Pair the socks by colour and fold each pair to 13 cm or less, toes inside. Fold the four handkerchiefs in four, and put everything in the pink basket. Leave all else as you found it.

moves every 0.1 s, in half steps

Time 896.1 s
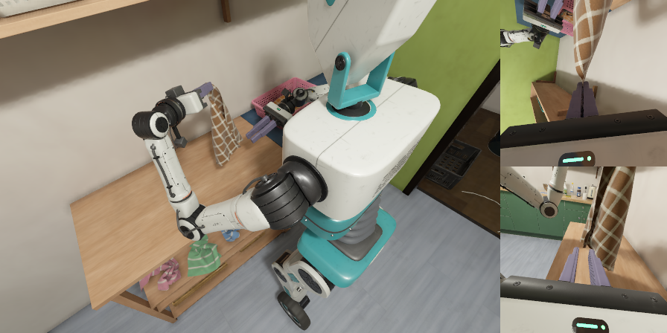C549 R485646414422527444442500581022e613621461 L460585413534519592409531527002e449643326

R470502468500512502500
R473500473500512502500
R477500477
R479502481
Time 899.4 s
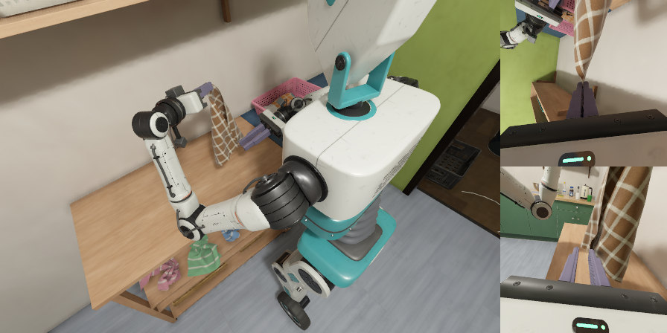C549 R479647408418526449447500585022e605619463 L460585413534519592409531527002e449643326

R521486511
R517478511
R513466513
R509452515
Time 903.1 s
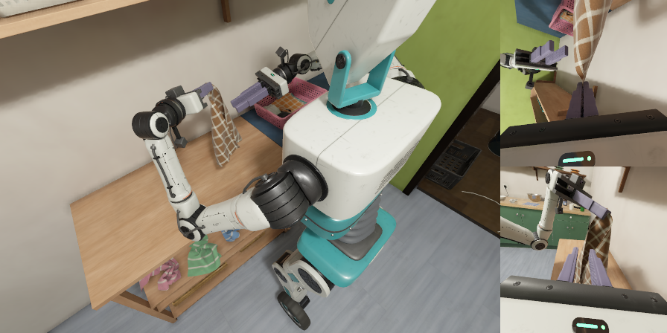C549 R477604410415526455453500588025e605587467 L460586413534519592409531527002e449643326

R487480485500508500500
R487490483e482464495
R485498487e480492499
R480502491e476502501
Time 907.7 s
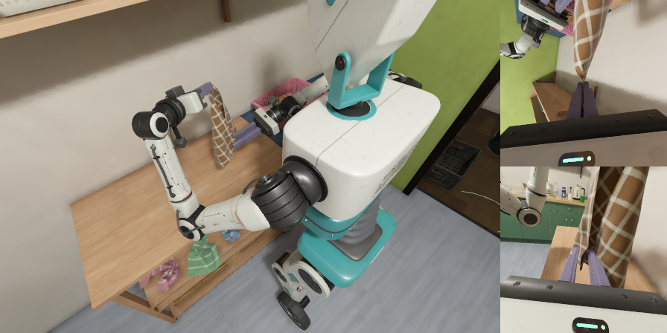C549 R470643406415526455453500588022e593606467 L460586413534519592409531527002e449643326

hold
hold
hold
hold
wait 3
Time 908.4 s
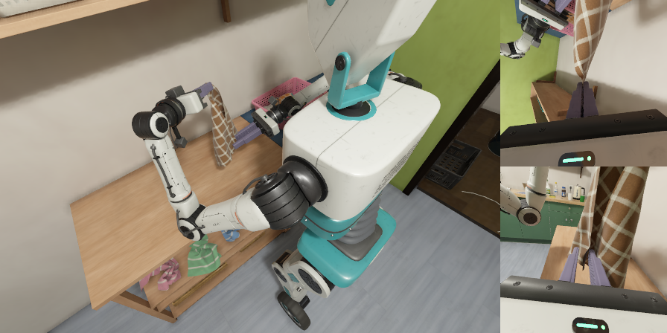C549 R470643407415526455453500588022e593606467 L460586413534519592409531527002e449643326

R502506502
R504514504
R504516504
R504512504500502500497
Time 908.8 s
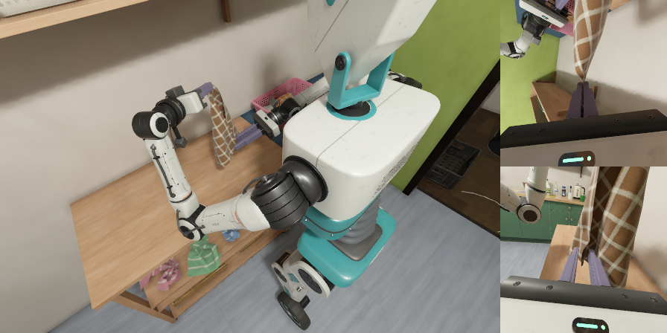C549 R470646407415526455453500588022e594607467 L460586413534519592409531527002e449643326

R502508504
R502504502
hold
R500502500
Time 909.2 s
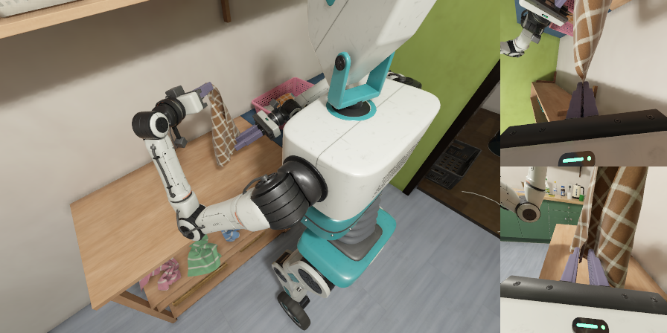C549 R471647408414526455454500589019e595608467 L460586413534519592409531527002e449643326

R500502500500500500490
R500500500500498500490
R500500500500500500504
R500498500500500500500
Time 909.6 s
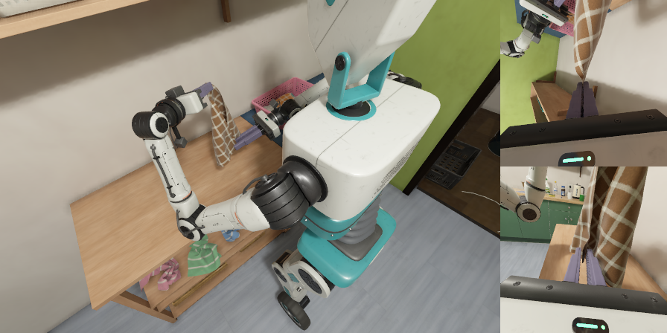C549 R471647407414526455454500589013e594608467 L460586413534519592409531527002e449643326

hold
hold
R498502500500500500487
hold
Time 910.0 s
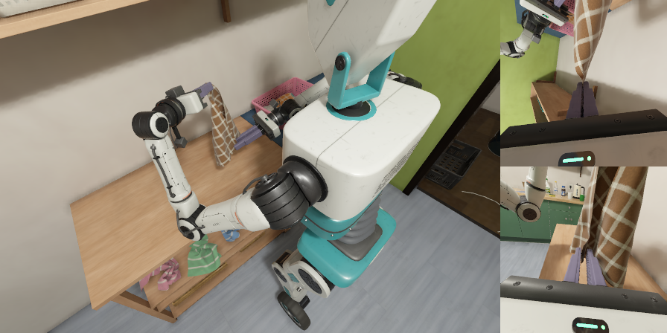C549 R471647408415526455453500588013e594607467 L460586413534519592409531527002e449643326

R500500500
hold
hold
hold
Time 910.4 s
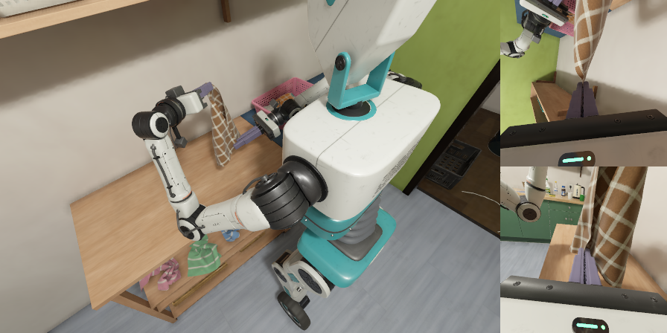C549 R471647408415526455453500588002e594607467 L460586413534519592409531527002e449643326

hold
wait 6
R502496502502502496500 L494502504496492504500
R504492502502504494500 L492504506490482503500
R504490502502504494500 L492504504486476499500
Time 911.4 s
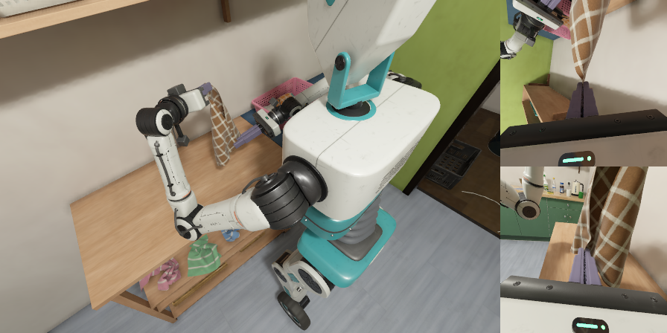C549 R471646408414529457455500589002e595608467 L459586414525524594406531517002e447641325

R504490502502504494500e508502500 L492504504486474497500
R504492502502506494500e508500500 L492504502484472497500
R506490504502506494500e508500500 L492504498484472497500
R508488504502504494500e508498500 L492504496484472499500
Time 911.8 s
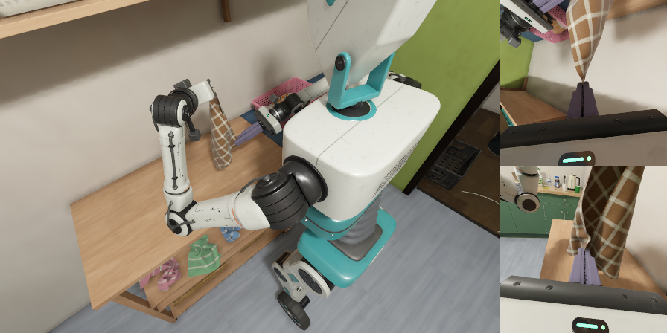C549 R472644409414534461459500591002e597608467 L457587413506535594406533493002e443635326

R508490504504504494500 L492504498484474499500
R506488504504504494500 L492504496484474497500e478452507
R506490504502504494500 L492506494484474497500e474444497
R506488504502504494500 L490506493484474497500e472438494
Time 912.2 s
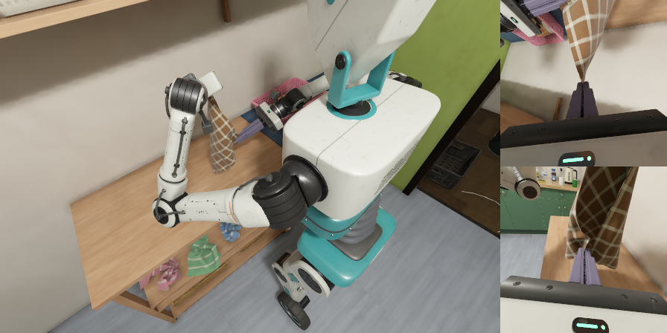C549 R474641410415538464461500592002e598607467 L455588412488546588410532471002e438624327

R508488504502504492500 L490506493484474497500e476436499
R510488505505502490500 L490506491486474491500e480438503
R512486507507500488500 L491504487489472485500e484444503
R514488507507500486500 L491504485489474481500e490446503
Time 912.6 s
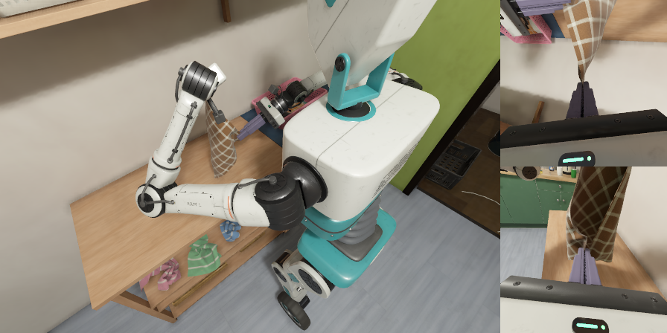C549 R476638411418546467463499593002e598601468 L453589410474556579421535450002e433611327

R514486505505498484500 L493504484487474481500e492448502
R516486505505498484500 L491508479487474483500e492450500
R518484505507498486500e500456500 L491508475487474483500e494452496
R520486503507498486500 L491508473489474481500e496456494
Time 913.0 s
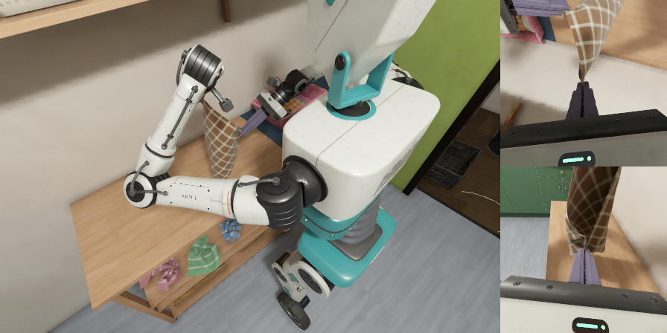C549 R480635412424556468461499592002e598591468 L451590406468567567438539432002e431600327

R518484505507498486500 L493506474489474481500
R518486503505500486500e498466496 L492510471487474481500e498460492
R518482503505500486500 L493508474487474481500
R518484499507498484500 L494508470489474481500e497452476
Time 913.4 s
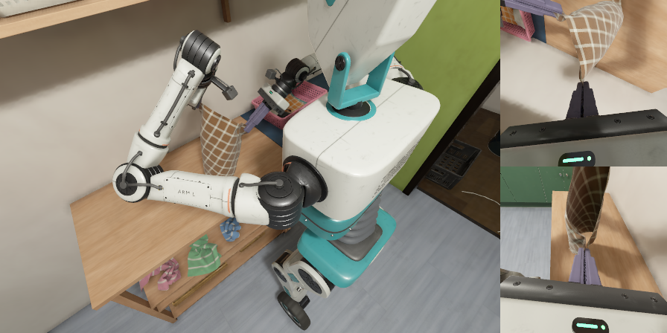C549 R484632413431565470461500592002e598583467 L450593400466577554459539418002e431591326

R516484499507498484500e488472495 L494510470489474481500e498452470
R514484497509496484500e484476495 L492514468489472481500e500460472
R516486495509492482500e480474493 L494516468489472479500e501470476
R516480493511490481500 L496516464489472479500e502474472
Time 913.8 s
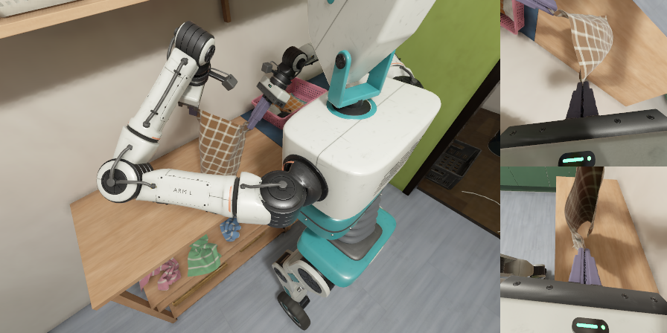C549 R488628412441576472456499590002e594577466 L448596392468586540483536408002e431582319

R517482491511490481500 L498522460491472479500e502482470
R517482489511492481500 L498524458491472479500e500488470
R517482489509492480500 L498526456489472479500e500492470
R517482489509490480500 L500526456489472479500e500494470
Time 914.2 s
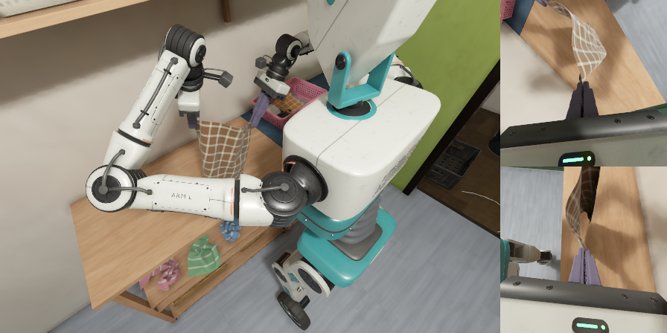C549 R491624409455586475450499587002e588570464 L448601383475593527509530405002e431579312

R517484489511490481500 L500524460489472479500e502498472
R515484489511492481500 L500524464489472479500e501498476
R513486489511492481500 L502522468491474481500e501500478
R511488491511492485500 L502520472493478484500e501496474
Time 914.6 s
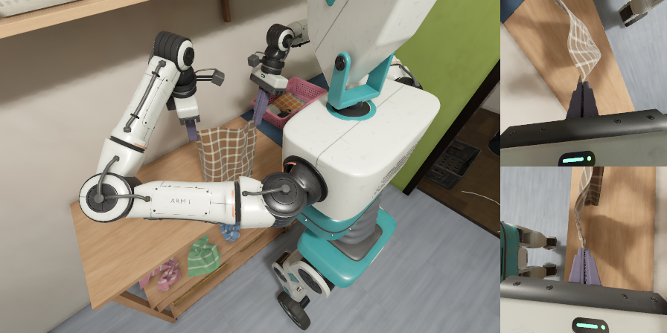C549 R495621407469593480445500583002e580563460 L448606375484597516532520407002e431579307

R509492490511494487500 L501522474493482488500e504494472
R506490492511496487500 L503520476495484488500e504492470
R508490492509498484500 L503518476495484488500e504494470
R509490490509498486500 L501518478495484488500e506492472
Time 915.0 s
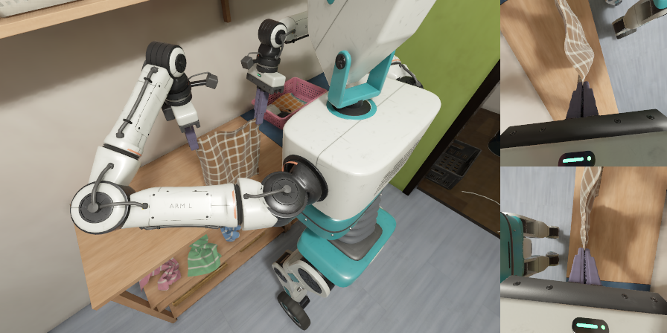C549 R496618405480597486442500582002e574558455 L448611370492599510545512412002e432577300

R509492490511496487500 L501518480495484488500e505494476
R506492492511496487500 L503516482495484488500e503500482
R506494492511496487500 L503518482495484488500
R506494494511496487500 L503518486495484488500
